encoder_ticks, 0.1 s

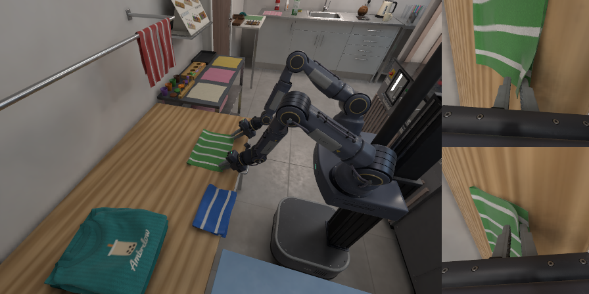R joints -1 63 -5 101 -5 -33 -98, 618 -127 848, 75 21 -63, -64 0 -77, 14. L joints -12 65 -10 101 22 -36 69, 618 122 849, 76 0 -64, -64 0 -76, 14. Torso joints 581. Base. Camera 427 784 1650, 21 -69 -69, -96 -29 0
2040,2762,1992,3197,1987,1676,928,14,1908,2791,1931,3192,2302,1639,2829,14,581,0,0,2048

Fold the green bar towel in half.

2024,2744,1982,3238,2005,1642,922,14,1903,2773,1935,3231,2297,1607,2835,14,581,0,0,2048
